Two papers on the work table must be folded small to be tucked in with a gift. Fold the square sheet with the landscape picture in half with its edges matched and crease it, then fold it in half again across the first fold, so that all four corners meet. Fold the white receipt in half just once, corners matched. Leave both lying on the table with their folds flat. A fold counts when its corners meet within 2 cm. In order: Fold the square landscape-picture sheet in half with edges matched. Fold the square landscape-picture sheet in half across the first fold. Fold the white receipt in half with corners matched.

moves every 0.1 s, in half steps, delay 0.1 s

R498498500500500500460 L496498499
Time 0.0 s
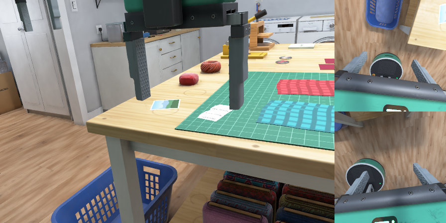C520 R504520327500600501587500451110e501479234 L417499438500600500587500450110e326458420

R495500515500498500460
R493502541502496500460
R490506569502496498476
R488510589502494498500
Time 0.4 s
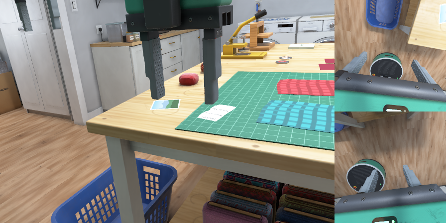C520 R503521333500600501588501453057e502478238 L417499438500600500587500450110e326458420

R486512599504492499500
R488512601504492499500
R488512601504492499500e505496594
R486514599506492499500
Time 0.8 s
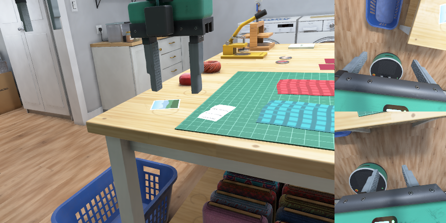C520 R501524355500600503591501458057e505479258 L417499438500600500587500450110e326458420

R486514601507492497500
R488516601505492497500
R488516601504492499500
R488518601506490499500
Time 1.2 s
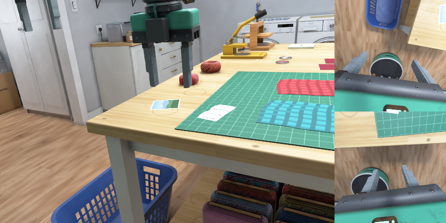C520 R499528377501600506593502463057e505479278 L417499438500600500587500450110e326458419

R486520599507490497500e477508591
R486520599507490497500e473508593
R488522599507490497500e466512589
R488526598507490497500e461512593
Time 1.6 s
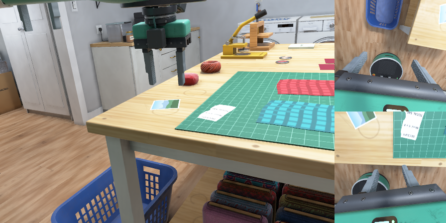C520 R497533399501600510596502471057e500480298 L417499438500600500587500450110e326457420

R488526598507488497500
R488528598509488496500
R489532596509488496500
R489536594507486495500
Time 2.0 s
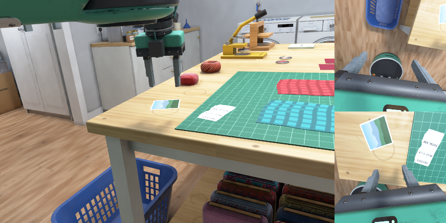C520 R494540421501599515598502479057e491484317 L417499438500600500587500450110e326458419

R491536584507486495500
R492532566507488495500
R495520540507492497500
R497506516
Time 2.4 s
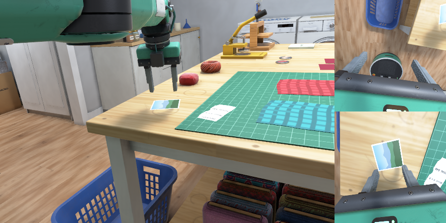C520 R493548438502598518599500489057e477489334 L417499438500600500587500450110e326458419

hold
hold
hold
hold
hold
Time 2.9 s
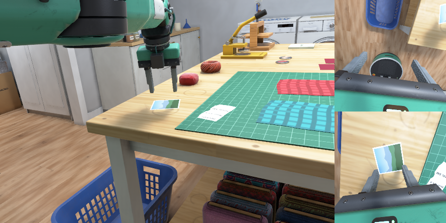C520 R493548439502598520599500489057e475489336 L417499438500600500587500450110e325458419

R499494496
hold
hold
hold
R496518501500498500500
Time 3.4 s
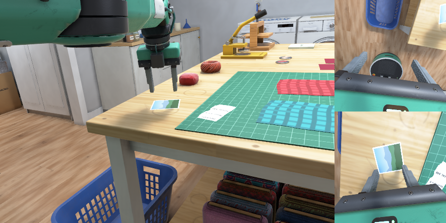C520 R493548439502598520599500489057e476489335 L417499438500600500587500450110e326458419

R495538505 L498498498
R495542503500498500500
R498532500e481514515
R496526497500498498500
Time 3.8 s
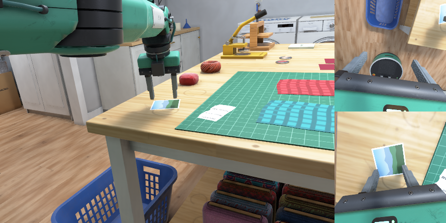C520 R492554440502598520600500491057e473493337 L417499438500600500587500450110e326458419

R496522497
R496516497500500500500
R498508500
R498506498
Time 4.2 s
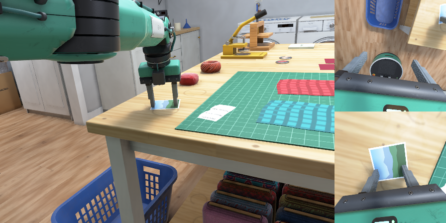C520 R492559440502598520600500491057e472494338 L417499438500600500587500450110e326457420

hold
hold
R496504491
R493504484
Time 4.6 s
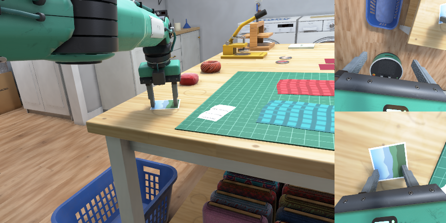C520 R492559440502598520600500491057e472495338 L417499438500600500587500450110e326457420

R488504476
R484504467
R479504458
R476504451e536502458
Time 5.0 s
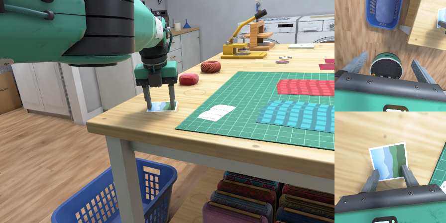C520 R490559435502598520600500491057e478495332 L417499438500600500587500450110e326457420

R475504449e534500459
R474504451e529500461
R478504455e524498468
R480504462e517504475
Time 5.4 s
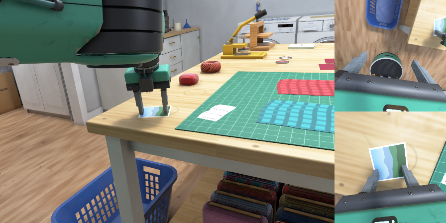C520 R484559425502598521600500491057e486494322 L417499438500600500587500450110e326457420

R485504471e509506483
R491502480e505500493
R494496489e500500498
R497486495e497500506
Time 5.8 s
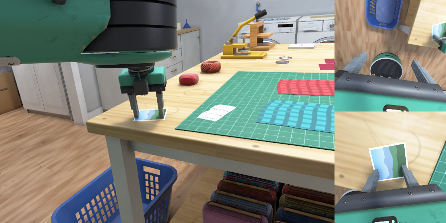C520 R482559420502598520600500491057e490493317 L417499438500600500587500450110e326458420

R500472502490500500500e485486528
R499462506477500502500
R499460518473500501500
R498470522475500502500
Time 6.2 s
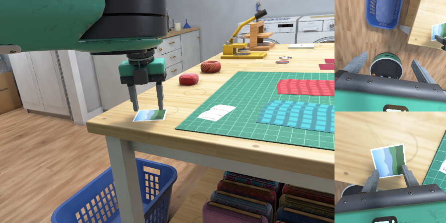C520 R482554421501600509600500491057e487491321 L417499438500600500587500450110e326458420

R498482514484500501500
hold
hold
hold
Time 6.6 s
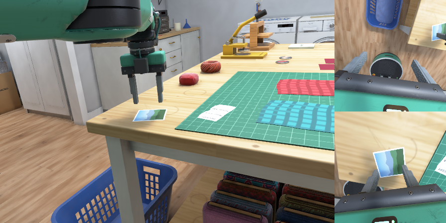C520 R482551424500600500600500491057e480488331 L417499438500600500587500450110e326457420

R498498500500500500540
R498498500500500500540
R498498500500500500533
R498498498
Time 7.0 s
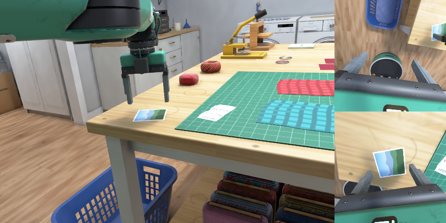C520 R482551424500600500600500491100e480488331 L417499438500600500587500450110e326457420

R496500497
R498514498
R500528500
R500532500
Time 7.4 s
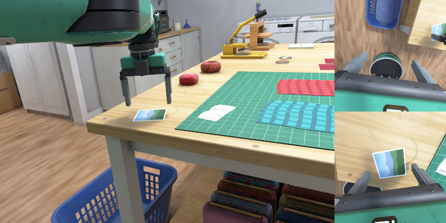C520 R483553424500600500600500491102e480489331 L417499438500600500587500450110e326457420

R498526500
R500520498502502498500
R500516498
R498514498
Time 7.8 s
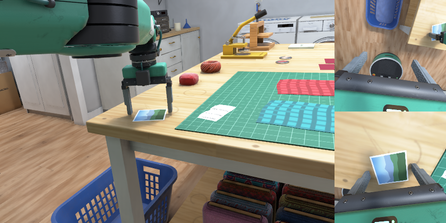C520 R483559425500600500600500490102e479492331 L417499438500600500587500450110e326457420

R496510497
R498508498
hold
hold
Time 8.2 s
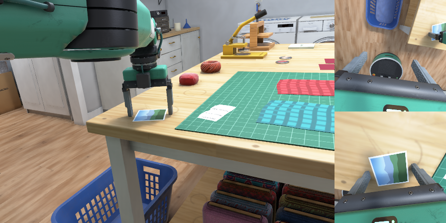C520 R483560425500600501600500490102e479493331 L417498438500600500587500450110e326457420

hold
R498506498498500500460
R498506498498500500460
R498506498500500500460
R496506497500500500490
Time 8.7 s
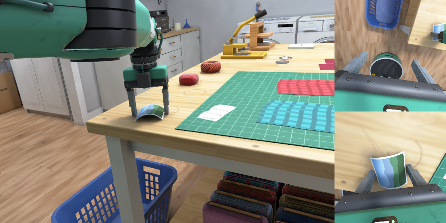C520 R483560425500600500600500490068e479493332 L417499438500600500587500450110e326458420

R496506497500500500490
R502506498500500498490
R500502498500500500490
R498498498498500500490
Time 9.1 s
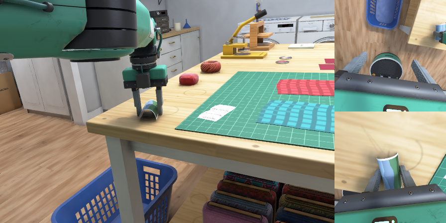C520 R483560425500600501600500490047e479494331 L417499438500600500587500450110e326458420

R500496498498500500490
R498494500500500500490
R498492498502500500490
R498492498500500500490
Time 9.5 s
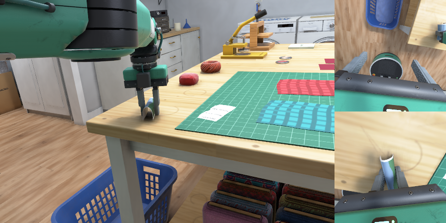C520 R483560425500600500600500491027e479493332 L417499438500600500587500450110e326458420

R498494498500500500490
R498496500500500500492
R498498498500500500494
hold
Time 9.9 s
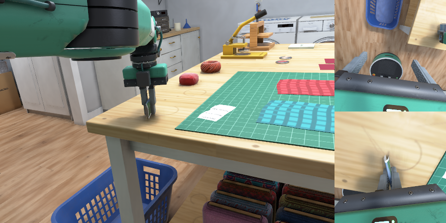C520 R483559425500600500600500491007e479493331 L417499438500600500587500450110e326457420

hold
R498498498500500498540
R498498498500500498540
R498496498500500500540
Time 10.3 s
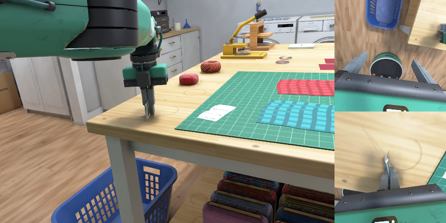C520 R483559425500600500600500491002e479493331 L417499438500600500587500450110e326457420

R498496498500500500523
hold
hold
R498494500
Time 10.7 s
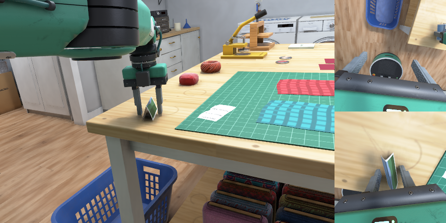C520 R483559424500600500600500491046e479493331 L417499438500600500587500450110e326457420

R498472498e497484506
R498450498e499474504
R498460498e497484504
R496486497e495496507
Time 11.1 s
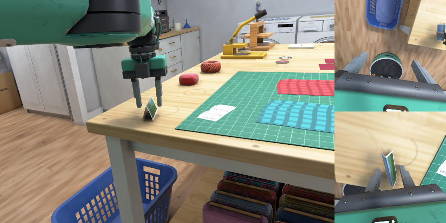C520 R483552424500600500600500491046e480489331 L417499438500600500587500450110e326457420

hold
hold
R498496500500500500460
R498496498500500500460
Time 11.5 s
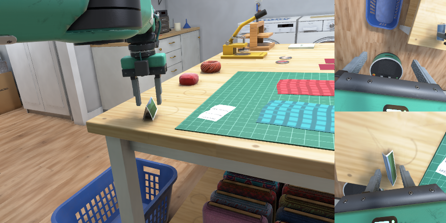C520 R483552424500600500600500491046e480489331 L417499438500600500587500450110e326458420

R498498498500500500460
R498498498500500500477
hold
hold
